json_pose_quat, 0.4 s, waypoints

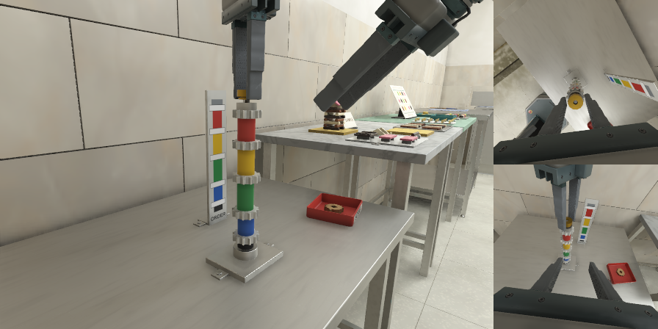R 499 116 311, 69 -14 -71, -20 -98 0, 66. L 649 131 321, 0 0 -100, 81 -59 0, 46. Base. Camera 385 588 318, 49 -84 -23, -86 -50 1
{"right": {"position": [0.499, 0.116, 0.311], "rotation": [0.039, 0.919, -0.093, 0.382], "gripper": 0.066}, "left": {"position": [0.649, 0.131, 0.321], "rotation": [0.000, 0.891, 0.454, 0.000], "gripper": 0.046}, "base": [0.000, 0.000, 0.000]}

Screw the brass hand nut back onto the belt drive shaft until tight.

{"right": {"position": [0.500, 0.117, 0.311], "rotation": [0.044, 0.918, -0.100, 0.381]}, "left": {"position": [0.649, 0.131, 0.322], "rotation": [0.000, 0.524, 0.852, -0.001]}}
